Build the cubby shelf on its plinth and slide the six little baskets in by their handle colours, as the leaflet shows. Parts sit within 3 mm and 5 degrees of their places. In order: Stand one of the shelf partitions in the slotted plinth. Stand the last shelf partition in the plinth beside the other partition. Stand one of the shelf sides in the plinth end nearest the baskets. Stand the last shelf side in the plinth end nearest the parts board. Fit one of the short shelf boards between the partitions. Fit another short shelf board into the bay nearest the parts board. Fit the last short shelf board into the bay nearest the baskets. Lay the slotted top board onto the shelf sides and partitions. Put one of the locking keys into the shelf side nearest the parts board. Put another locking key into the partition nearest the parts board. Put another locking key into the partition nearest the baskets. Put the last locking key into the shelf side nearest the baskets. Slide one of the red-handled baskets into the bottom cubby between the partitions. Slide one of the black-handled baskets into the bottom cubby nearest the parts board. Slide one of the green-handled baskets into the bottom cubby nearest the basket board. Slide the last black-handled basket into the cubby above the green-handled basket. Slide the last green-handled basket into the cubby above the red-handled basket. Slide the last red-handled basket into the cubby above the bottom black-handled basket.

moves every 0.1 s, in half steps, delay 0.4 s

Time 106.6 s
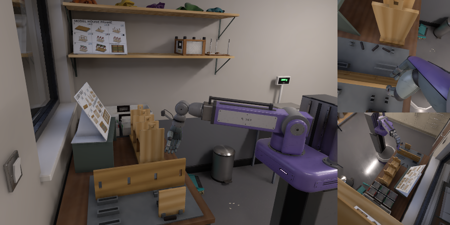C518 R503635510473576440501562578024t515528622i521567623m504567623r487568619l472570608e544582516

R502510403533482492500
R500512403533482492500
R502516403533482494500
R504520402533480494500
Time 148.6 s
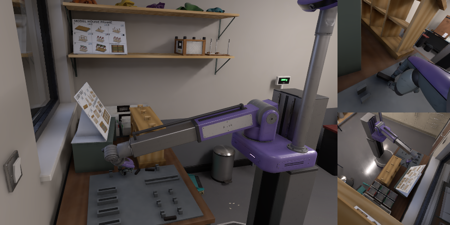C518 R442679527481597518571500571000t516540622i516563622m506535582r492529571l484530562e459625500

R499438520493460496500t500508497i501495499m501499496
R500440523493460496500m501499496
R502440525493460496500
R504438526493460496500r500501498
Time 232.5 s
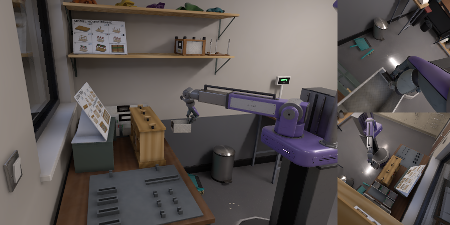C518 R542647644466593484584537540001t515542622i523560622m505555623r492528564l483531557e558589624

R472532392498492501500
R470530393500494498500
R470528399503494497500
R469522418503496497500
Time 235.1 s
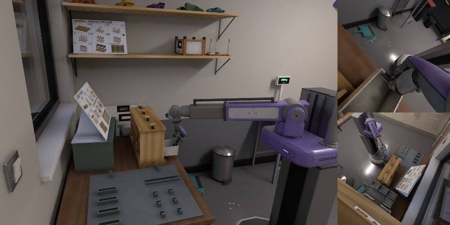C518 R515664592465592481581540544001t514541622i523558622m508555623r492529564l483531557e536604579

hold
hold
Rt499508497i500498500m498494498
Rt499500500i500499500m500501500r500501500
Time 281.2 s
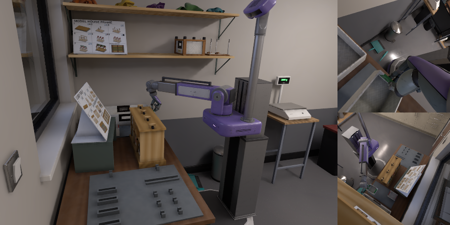C518 R474647717466591477587540529000t515539622i524554621m505554623r492529564l483531557e487590701

R500498500
hold
B496505500
B490512500
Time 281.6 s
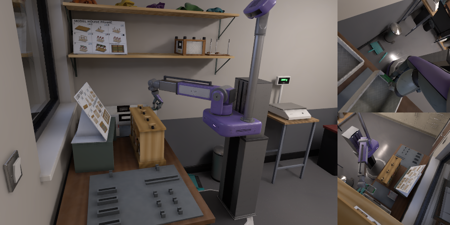C518 R476646720466591477587539529000t515539622i524554621m505554623r492529564l483531557e490588704

B483521500
B476529500
B469537501
Ri498492497 B464543501
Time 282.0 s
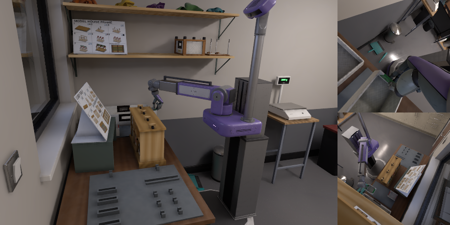C518 R477646720467592477587539529000t515539622i524554621m505554623r492529564l483531557e491588704

B462547501
B459550500
B457552500
B457552500
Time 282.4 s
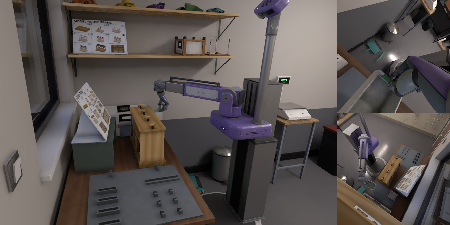C518 R491646709467591477587539529000t515539622i524554621m505554623r492529564l483531557e503588695

B459550501
B461547501
B465542501
B470536500
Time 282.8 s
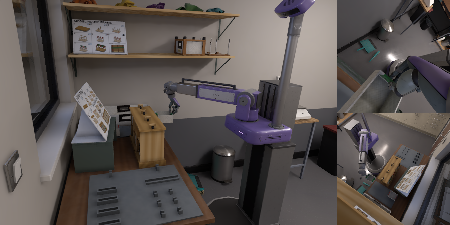C518 R514646693467591477587539529000t515539622i524554621m505554623r492529564l483531557e525588680

B476529500
B483521500
B490512500
hold
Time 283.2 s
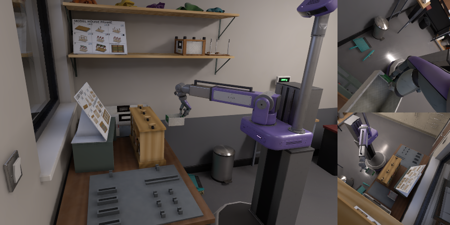C518 R535645679466591477587539530000t515539622i524554621m505554623r492529564l483531557e546588664

hold
hold
hold
hold
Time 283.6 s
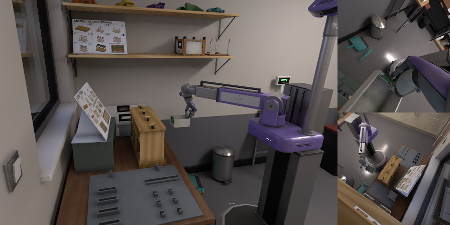C518 R543645673466591477587539530000t515539622i524554621m505554623r492529564l483531557e556588657

R491492477
R479486453
R468480430500502500500
R462476416
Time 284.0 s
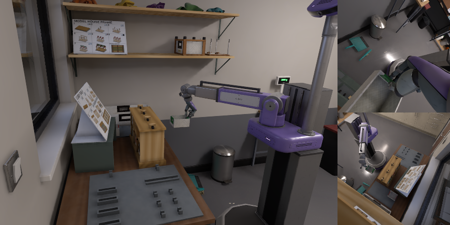C518 R543646673467591477587539530000t515539622i524554621m505554623r492529564l483531557e556588657

R459476409
R459476409
R459474411
R457474411
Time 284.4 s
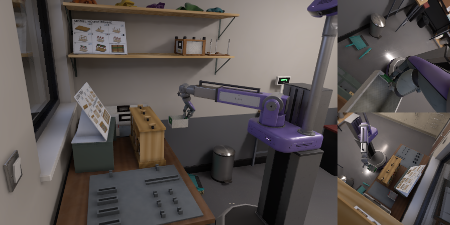C518 R538643663467592478587539529000t515539622i524554621m505554623r492529564l483531557e553586650

R456476412498502500500
R457476417499502498500
R459482436499500496500
R463488458499500496500
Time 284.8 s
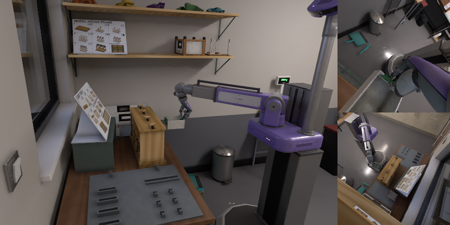C518 R529638644467592478587539529000t515539622i524554621m505554623r492529564l483531557e547582635

R478494480
R493496494
hold
hold
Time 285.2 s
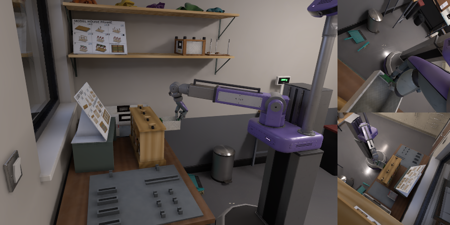C518 R521634629469593478589536528000t514539622i524554621m505554623r492529564l483531557e538579621

R483502496500498502500
R463504491
R446504486500500502500
R438500484
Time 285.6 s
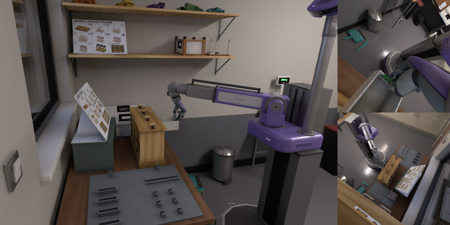C518 R519634628469593478589536528000t514539622i524554621m505554623r492529564l483531557e534578619

R432500483
R433500481t502517493i498491497m500492496
R437502482
R444502484
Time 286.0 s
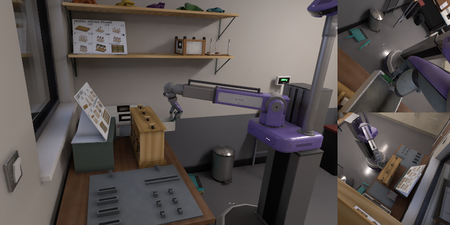C518 R511635625469592478589537528000t514539622i524554621m505554623r492529564l483531557e528579618

R460506488
R477508492
R492506498
hold
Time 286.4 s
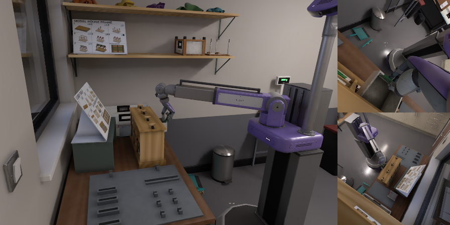C518 R497636622469592478589536528000t514538622i523553621m506554623r492529564l483531557e515579615

hold
hold
Rt501509497i499496499m500496499r500500499l501500500
Rt500499500i500499500m500501500r500499500l501500500
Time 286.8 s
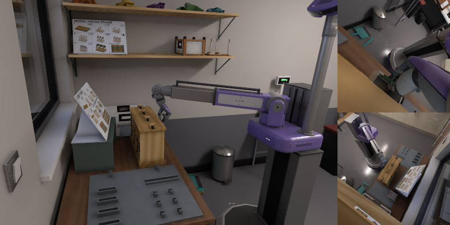C518 R492637620469592478589537528000t514538622i523553621m506554623r492529564l483531557e509581614

Ri500501500r499500500l500500501
Rr500501500l500500501
Rt500500499i500501501m500501500r500501500
Ri500501501m500502500r500500499
Rt500496500i500506502m500505500r500499500
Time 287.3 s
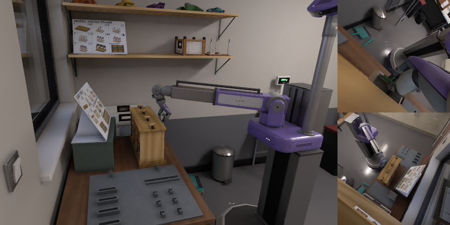C518 R492637620469592478589537528002t514536622i523553621m506554623r492528565l483531556e509581614

Rt500495500i500508502m500506500r500500505l500500502
Ri500506501m500505500r500499506l500500509
Rt501500500r499502509l500500506
R502496499501500504500r499501505l500501506
R503494497505502514500r500501503
R503492495506504526500t500501500r500502504l499501507
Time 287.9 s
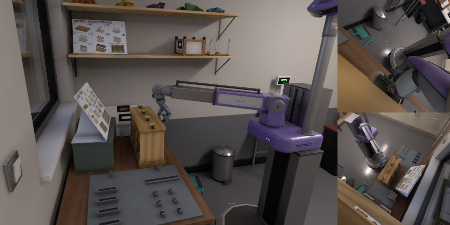C518 R492637620469592478589537528012t514533622i523559622m506559623r492529566l483531557e509581614

R503490495504504534500r500501503
R505490497501504537500l500501504
R504494501494502538500r500500501
R502498500490500539500
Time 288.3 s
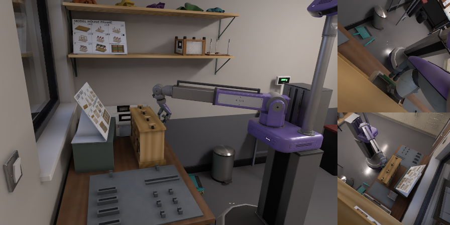C518 R492637620465591479587540528014t515533622i523562623m506562623r492530574l483531565e511580613

R500500500488500538500
R502500500486500538500
R501500502486500538500
R500502500488500538500
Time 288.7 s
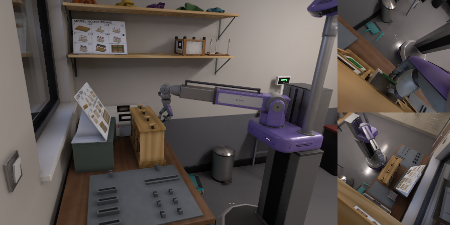C518 R492635619443580480575560526014t515533622i523562623m506562623r492531578l482532570e525579612

R500502500488500538500
R500502500488500538500
R500504502488500538500
R496504499486500538500
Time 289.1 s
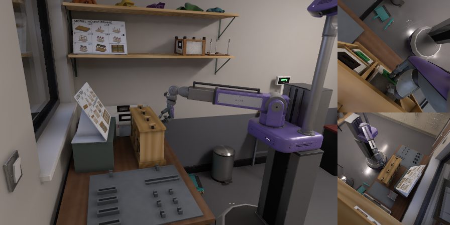C518 R491635619424560474557580519014t515533622i523562623m506562623r492531578l482532570e538583616

R494506499486500538500
R494506499488498538500
R492506498488498538500
R492504498490500532500
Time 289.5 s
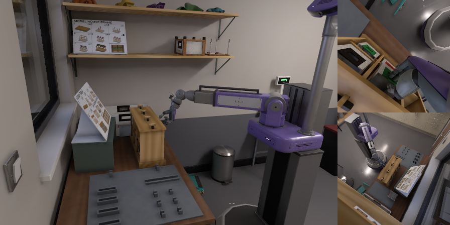C518 R490635619411535470533594512014t515533622i523562623m506562623r492531578l482532570e550590618

R490504498491502527500
R490502498493500519500
R492502498495500513500
R492500498498500510500
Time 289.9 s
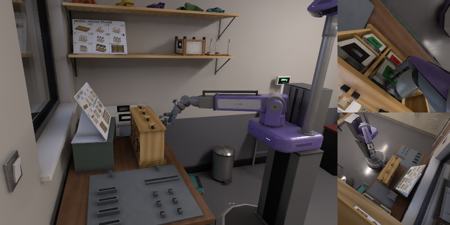C518 R488635619406508467507600503014t515533622i523562623m506562623r492531578l482532570e557600621

R490502498498500508500
R492502498
R497500497500500502500
R500498498
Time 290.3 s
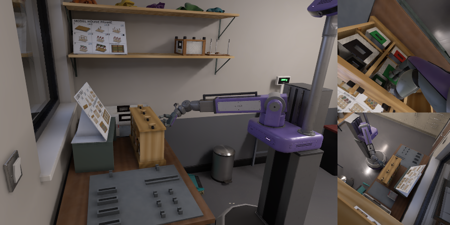C518 R486635618406492468492600497014t515533622i523562623m506562623r492531578l482532570e559607622

hold
hold
R527498507
R555500518t500498500i500502500m500502500
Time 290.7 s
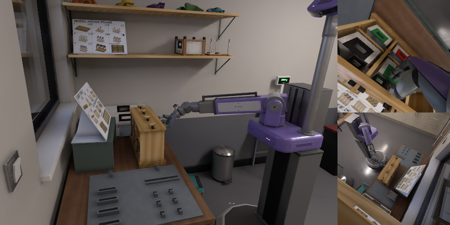C518 R484635618406488468489599496014t515533622i523562623m506562623r492531578l482532570e558609622

R574508533501496494500
R574518548502492486500
R568534565504488478500
R559544577505484472500
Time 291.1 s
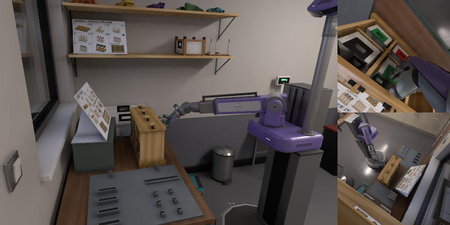C518 R486635618406488468489599496014t515533622i523562623m506562623r492531578l482532570e560609622

R553550582504482470500
R551548581504482468500
R545540567503486472500
R533530550504490478500
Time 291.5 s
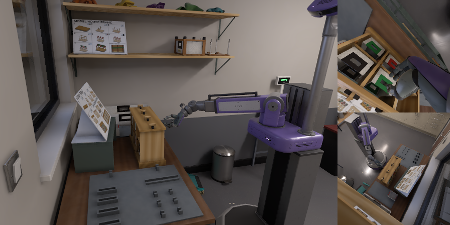C518 R500639627407496463497600497018t515531622i523564623m506564623r492531578l482532570e570608630

R518518527501494488500
hold
hold
hold
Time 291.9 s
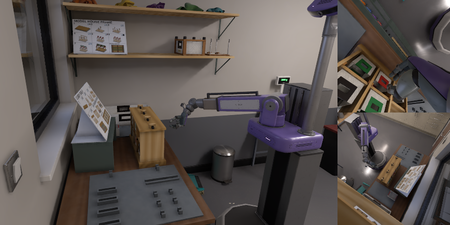C518 R511650643413515453517599501018t515531622i523564623m506564623r492531578l482532570e571609647

hold
hold
hold
R499500498
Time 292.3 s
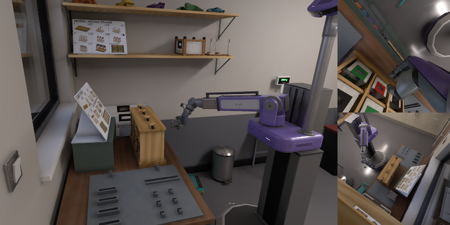C518 R513652646415520451522598502018t515531622i523564623m506564623r492531578l482532570e570610651

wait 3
B502498500
B506492500
B512483500
B519474500
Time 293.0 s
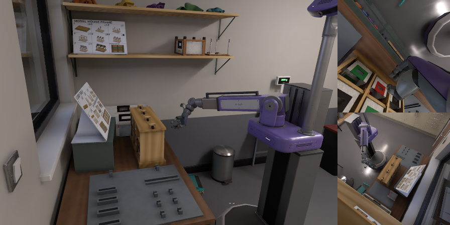C518 R513652646415520451522598502018t515531622i523564623m506564623r492531578l482532570e570610651

R497502503 B525466500
B530459499
B534454499
B538450500
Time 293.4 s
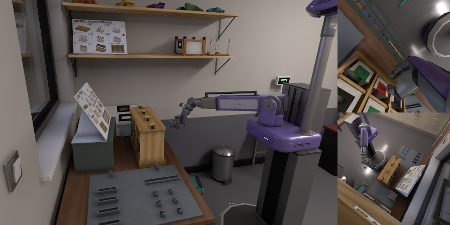C518 R510652648415520451522598502018t515531622i523564623m506564623r492531578l482532570e567610654

B540447500
B541445499
B541445499
B540447500
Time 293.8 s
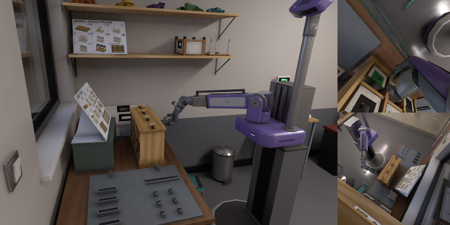C518 R494652661415520451522598502018t515531622i523564623m506564623r492531578l482532570e551610666

B537450500
B533456500
B529461499
B524467499
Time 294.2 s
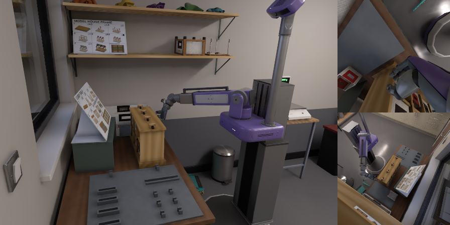C518 R471652679415520451522598502018t515531622i523564623m506564623r492531578l482532570e528610684

B518476500
B511485500
B505494500
hold
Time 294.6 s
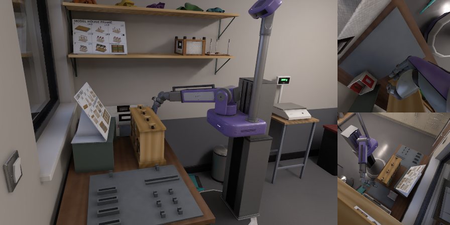C518 R452652694415520451522598502018t515531622i523564623m506564623r492531578l482532570e509610699

hold
hold
hold
R485498492504500491500
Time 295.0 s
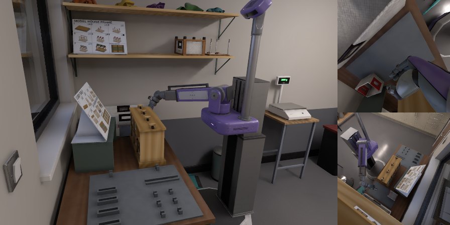C518 R444652700415520451522597502018t515531622i523564623m506564623r492531578l482532570e502610704

R469498484509500482500
R453498475513500474500
R445500472516502469500
R440500468517502465500
